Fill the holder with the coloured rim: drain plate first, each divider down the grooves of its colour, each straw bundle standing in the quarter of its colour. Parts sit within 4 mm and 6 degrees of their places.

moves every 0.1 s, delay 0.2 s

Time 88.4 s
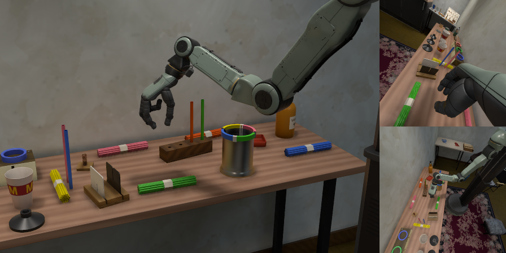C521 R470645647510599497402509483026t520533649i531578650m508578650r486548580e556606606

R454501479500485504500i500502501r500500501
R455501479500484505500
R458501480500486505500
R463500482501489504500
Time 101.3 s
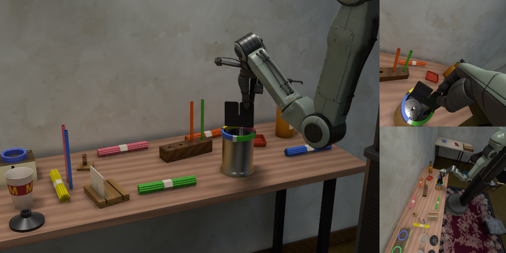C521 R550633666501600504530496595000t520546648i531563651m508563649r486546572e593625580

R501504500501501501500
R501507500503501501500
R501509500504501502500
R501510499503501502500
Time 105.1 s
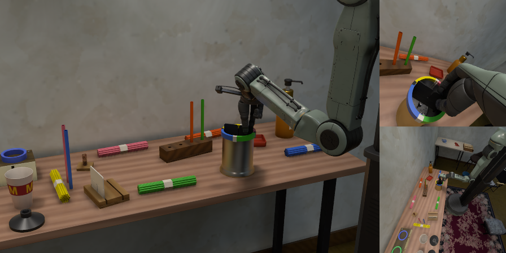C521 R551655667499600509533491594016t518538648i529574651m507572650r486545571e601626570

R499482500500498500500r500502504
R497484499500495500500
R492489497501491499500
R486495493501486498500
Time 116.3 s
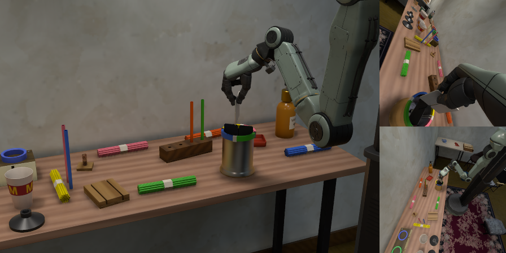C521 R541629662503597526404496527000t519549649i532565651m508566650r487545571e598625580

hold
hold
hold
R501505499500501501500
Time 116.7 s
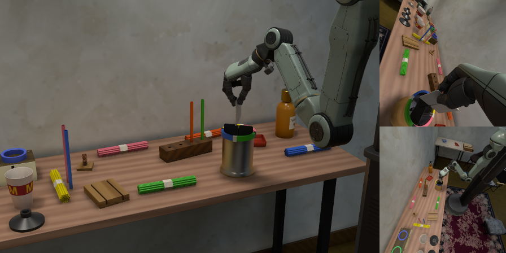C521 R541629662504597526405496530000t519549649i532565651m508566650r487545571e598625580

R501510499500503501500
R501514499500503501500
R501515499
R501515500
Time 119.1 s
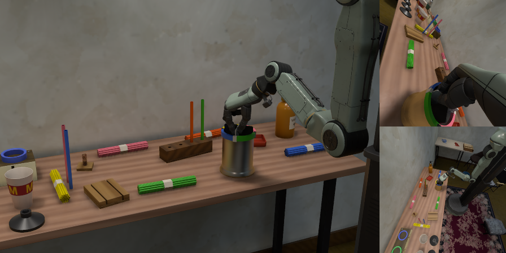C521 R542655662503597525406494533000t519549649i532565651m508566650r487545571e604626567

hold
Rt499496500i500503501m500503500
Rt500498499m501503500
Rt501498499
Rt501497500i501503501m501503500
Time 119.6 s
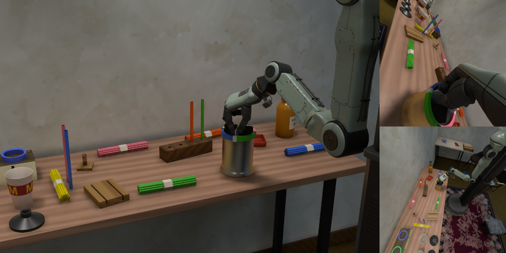C521 R542656662503597525406494533001t519547649i532566652m508568650r487545571e604626567

Rt499494501m500503500
Rt498494500i499503500m499503500
Rt498496500i499503500m499502500
hold
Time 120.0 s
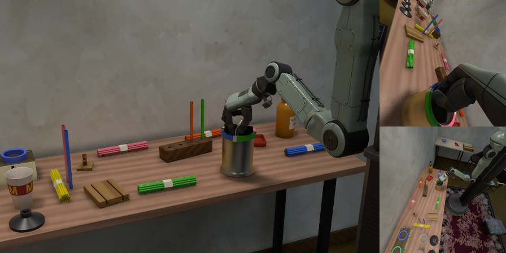C521 R542656662503597525406494533009t519543649i533570653m508571650r487545571e604626566

Rt499499500i499503500m499501500
Ri499503500
Ri499503500
Ri499503500m499500500
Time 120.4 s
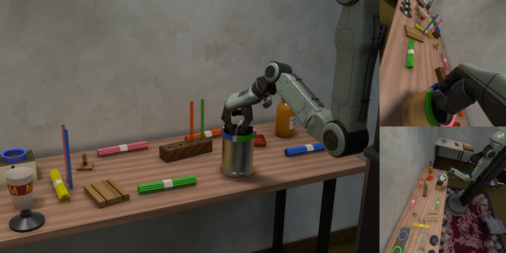C521 R542656662503597525406494533014t517540649i531573653m507573650r487545571e604626566

Ri499503500
R500500500t502500500i501497497m502500500r500502507
R500493500t502496500i501500497m502503500
R499485500t502493500i501504498m502507500
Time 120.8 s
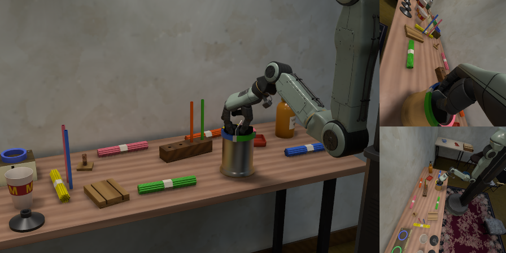C521 R542656662503597525406494533015t517540649i530576652m507573650r487546573e604626567

R497482499500499500500t501490500i500509500m500509500r500502503
R492482497500496499500t500489500i500510500m500511500r500501502
R479485493500493499500t500491500i500508500m500508500
R465487489500492499500
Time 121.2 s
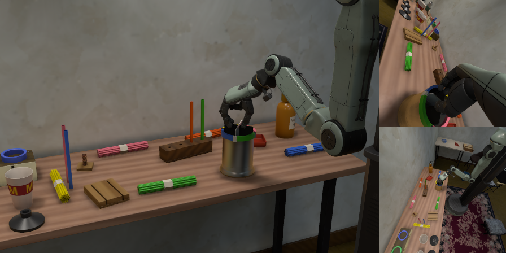C521 R541649661503597526405494532030t519532649i531581650m508581650r487548579e603626568

R456490486501492499500
R452491485501491499500
R451491485500492499500
R451491485500492500500
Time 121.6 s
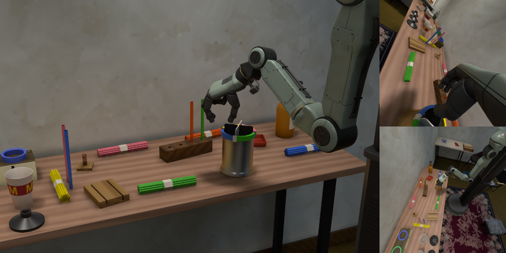C521 R525643656502596527402496520043t519525649i531587650m508587650r487548579e599626575

R451492484500492500500
R451492484500493500500
R450492485501493500500
R450493485501493500500
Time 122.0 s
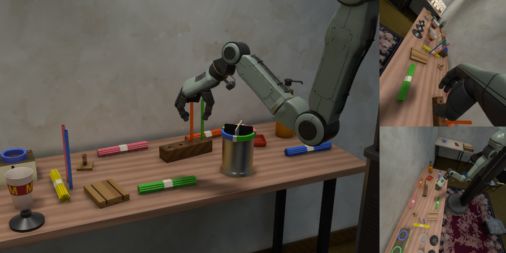C521 R502638650500596528400498508043t519525649i531587650m508587650r487548579e589624583

R451493485500493500500
R451492484500493500500
R451492484500493500500
R451493485500493500500
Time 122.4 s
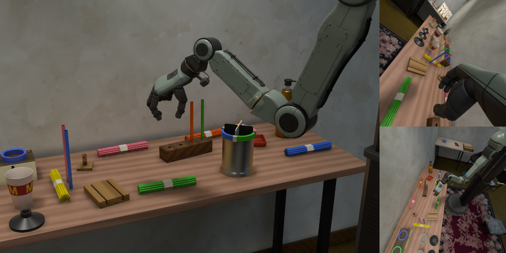C521 R477634642499596529400500496043t519525649i531587650m508587650r487548579e571619590

R450493485501494501500
R450493485501494501500
R451493485500493500500
R451493485500493500500
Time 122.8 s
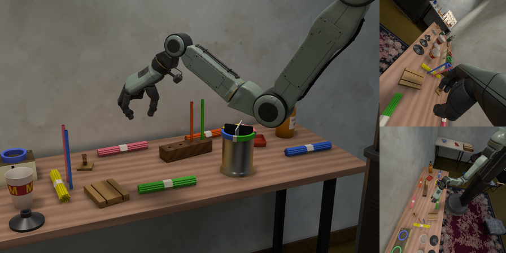C521 R457631636497596529401501488043t519525649i531587650m508587650r487548579e559613592

R451493485500494500500
R451493486501494500500
R451492486501493501500
R452491484501493502500
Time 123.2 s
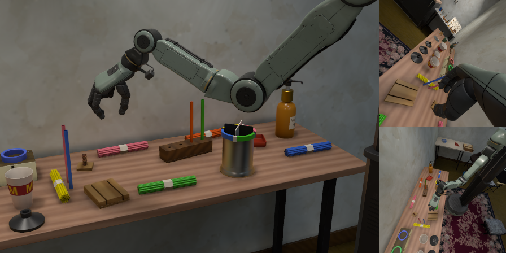C521 R435627630496596529402503478043t519525649i531587650m508587650r487548579e543602594

R453489484501493502500
R455488484501493502500
R459487485502494503500
R464488487502495503500
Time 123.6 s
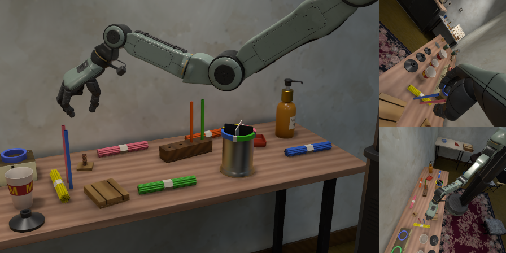C521 R411622621492595530406503467043t519525649i531587650m508587650r487548579e523582593

R472491489501496503500
R481493493
R490497498500499502500
hold
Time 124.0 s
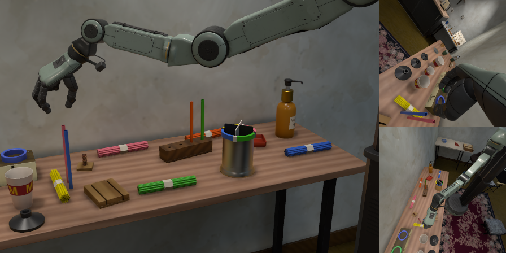C521 R398617616488594532408501461043t519525649i531587650m508587650r487548579e514567592

hold
R500501501500500500500
hold
hold
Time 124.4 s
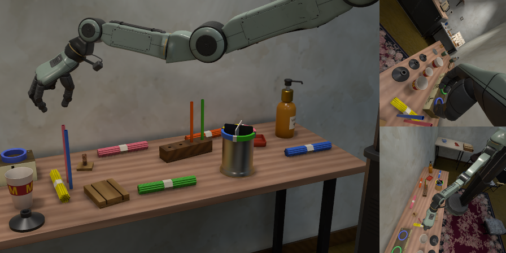C521 R397617616487594532408500461043t519525649i531587650m508587650r487548579e513566592

hold
R500503500
R500506500e500504500
R500510500e500510500
R500515500e500514500
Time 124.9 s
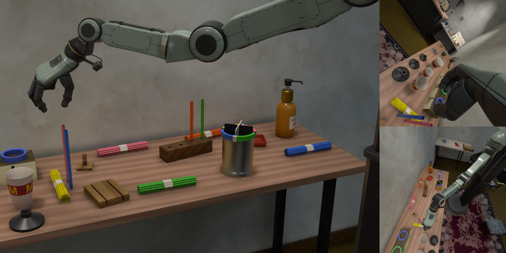C521 R397617616487594532408500461043t519525649i531587650m508587650r487548579e513566592

R499519501e500516500
R500523501e500519500
R500525500e500520500
R500524500e500519500
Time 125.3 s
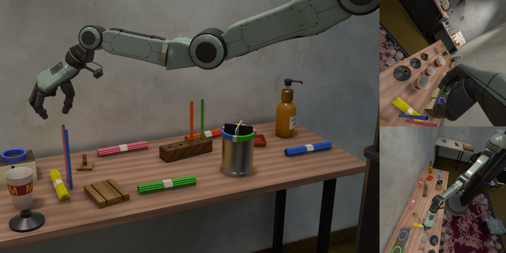C521 R397623616487594532408500461043t519525649i531587650m508587650r487548579e513572592

R500521500e500518500
R500519500e500518500
R500519500e499518500
R499519500e499518500
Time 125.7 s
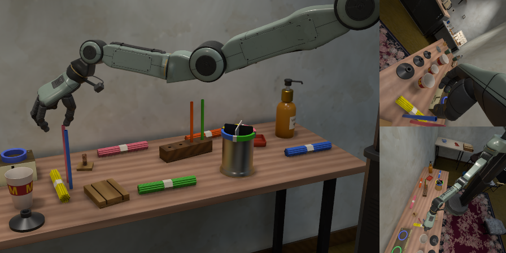C521 R397634616487594532408500461043t519525649i531587650m508587650r487548579e513581592

R499520500e499520500
R500521500e500521500
R500522500e500521500
R500523500e500521500
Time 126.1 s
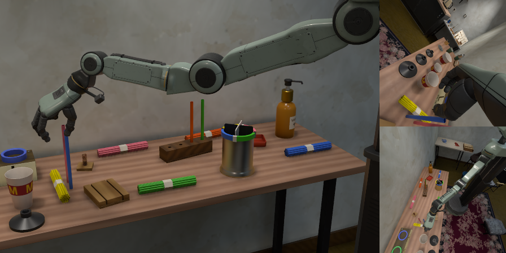C521 R397642616487594532408500461043t519525649i531587650m508587650r487548579e513590592

R500523500e500521500
R500523500e500520500
R500521500e500519500
R500519500e500519500
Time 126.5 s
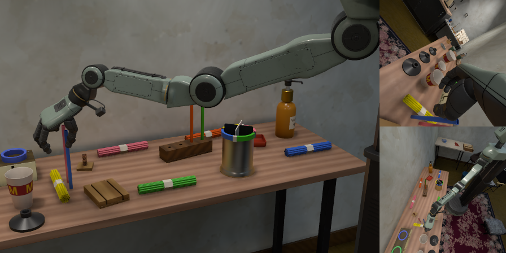C521 R397653616487594532408500461043t519525649i531587650m508587650r487548579e513602592

R500519501e500519500
R500521501e500519500
R500521500e500519500
R500520500e500519500
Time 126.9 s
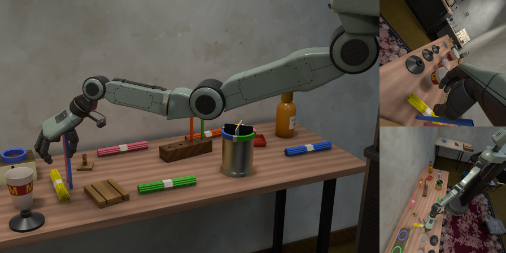C521 R397661616487594532408500461043t519525649i531587650m508587650r487548579e513608592

R500520500e500519500
R500520500e500519500
R500521500e500519500
R499520500e499518500
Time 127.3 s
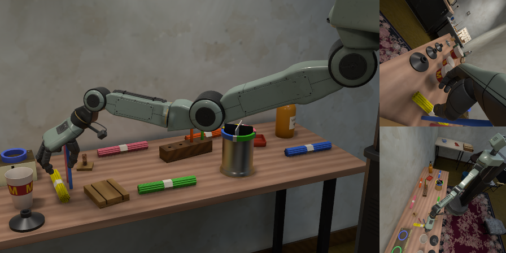C521 R397670616487594532408500461043t519525649i531587650m508587650r487548579e513617592

R499519500e499519500
R500517500e500521500
R500514500e500517500
R500509500e500509500
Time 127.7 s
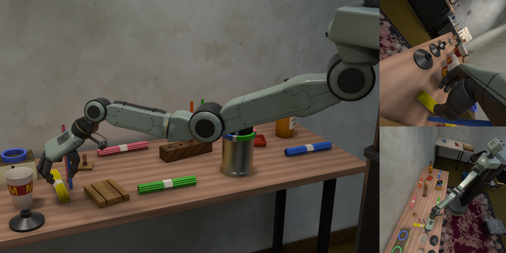C521 R397678616487594532408500461043t519525649i531587650m508587650r487548579e513626592

R500504500
hold
hold
hold
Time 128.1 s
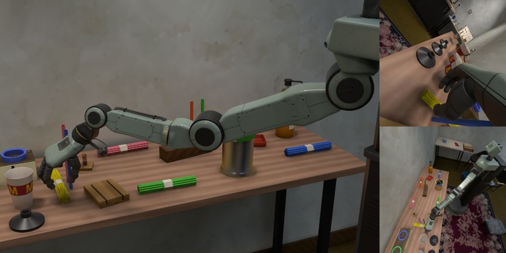C521 R397682616487594532408500461043t519525649i531587650m508587650r487548579e513631592

R500509501
R500516501
R500520500
R500521500
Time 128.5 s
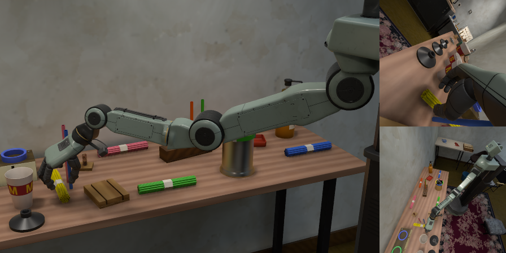C521 R397683616487594532408500461043t519525649i531587650m508587650r487548579e513631592

R500518500
R500513500500500501500
R500507500
hold
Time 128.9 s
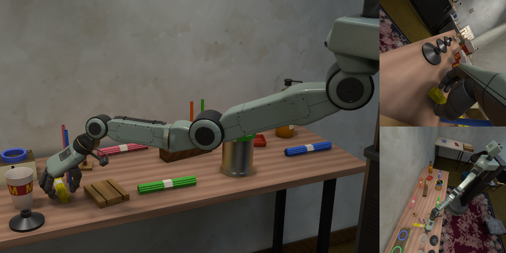C521 R397692616487594532408501461043t519525649i531587650m508587650r487548579e513631592

hold
hold
Rt500503500i500499500m500499500
Rt500507500i500495500m500495500
hold
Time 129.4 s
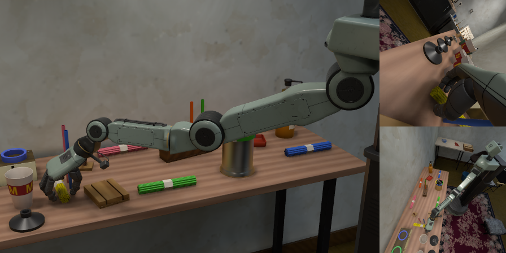C521 R397693616486594532408500461043t519525649i531587650m508587650r487548579e513631592

Rt500505500i500495500m500495500
Rt500504500i500495500m500495500
Rt500499500i499500500
Ri500501500m500495500
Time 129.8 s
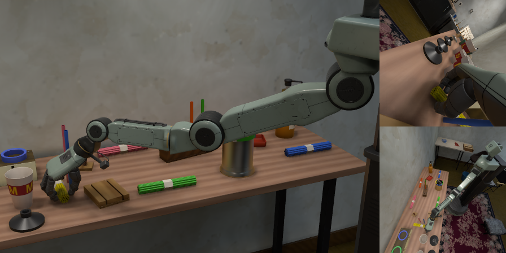C521 R397693616486594532408500461031t519531649i531582650m508581650r487548579e513631592

Rt501506498i500497499m500499499
Rt501514497i500493499m500497499r500500497
Rr500500496
Rt501511498m500496499
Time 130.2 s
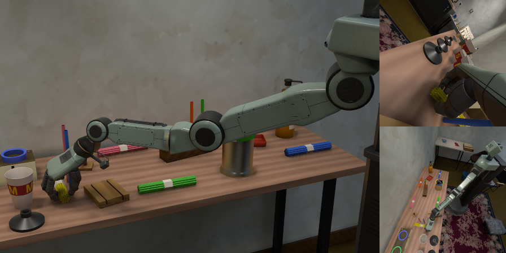C521 R397693616486594532408500461029t519532648i531581650m508580650r487548579e513631592

Rr500500497
Rm499496498r500500497
Rr500500497
Rr500501497
Rr500497499
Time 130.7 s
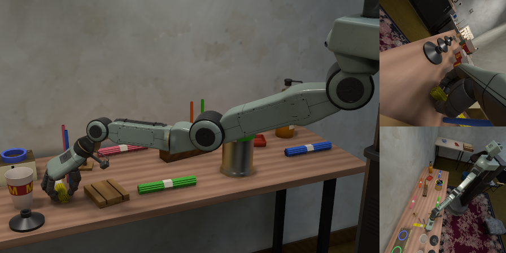C521 R397693616486594532408500461029t519532648i531581650m508580650r487548574e513631592

Rr500497499
Rr500497499
hold
hold
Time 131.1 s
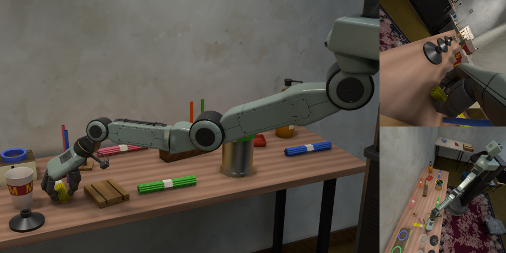C521 R397693616486594532408500461028t519532648i531581650m508579649r487546571e513631592

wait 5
R500495500499499500500
R501487499498498500500
R504481491495496502500
R509478482491493503500
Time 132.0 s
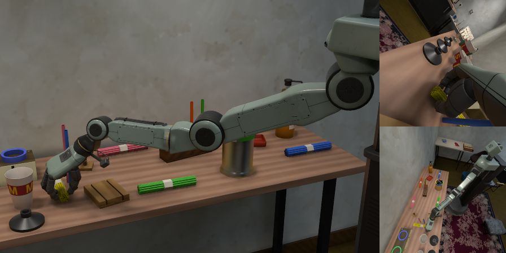C521 R397691616486594531408500460028t519533648i531581650m508579649r487545571e514631592

R515476474488491503500
R518474470487491503500
R523473469486491502500
R527471469484492502500
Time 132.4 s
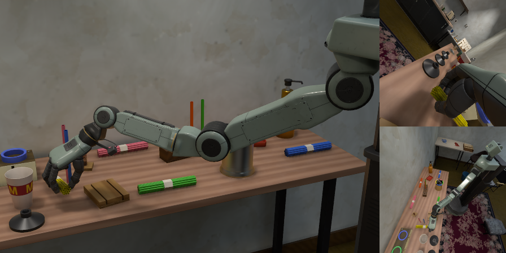C521 R401680606479597515414489451028t519533648i531581650m508579649r487545571e518640593

R531470474483494502500
R535469480483496502500
R539469490483498501500
R542469500483500500500
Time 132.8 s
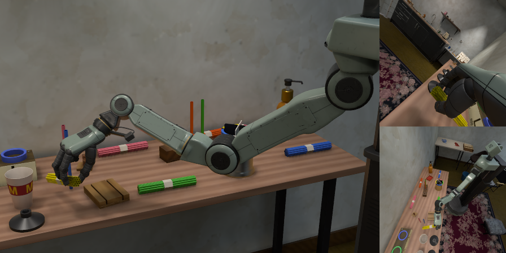C521 R414667593474596491420473447028t519533648i531581650m508579649r487545571e525650593

R543471510483502499500
R543474518484504499500
R541476524485505498500
R540477527486506497500
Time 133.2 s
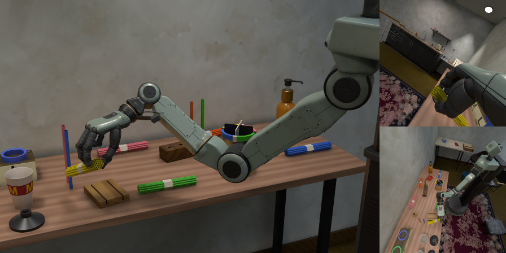C521 R432652593471590469420459457028t519533648i531581650m508579649r487545571e535660597

R540478530487507497500
R539479532487507497500
R538480534488508497500
R538481536488508497500
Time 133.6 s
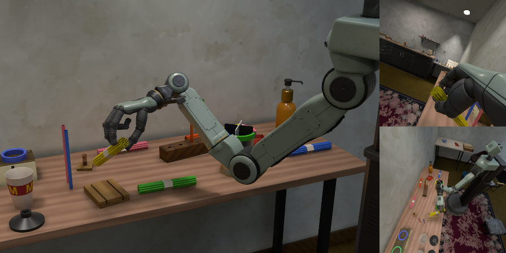C521 R450641604469583454415454474028t519533648i531581650m508579649r487545571e545665605

R537482536489508497500
R536482537489508497500
R535481537489509497500
R536481537490509497500
